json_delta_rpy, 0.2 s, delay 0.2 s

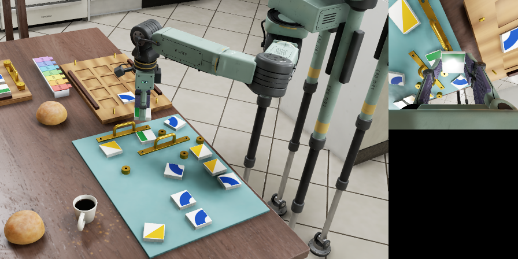R 658 -97 81, 0 0 -100, -49 -87 0, 49. Base. Camera 1369 1022 986, -51 -63 -59, -82 57 11

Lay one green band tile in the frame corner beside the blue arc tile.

{"arm": {"position": {"x": 7.3, "y": -40.2, "z": -2.5}, "rotation": {"roll": -0.3, "pitch": 0.1, "yaw": 7.9}, "grip": 0.36}}
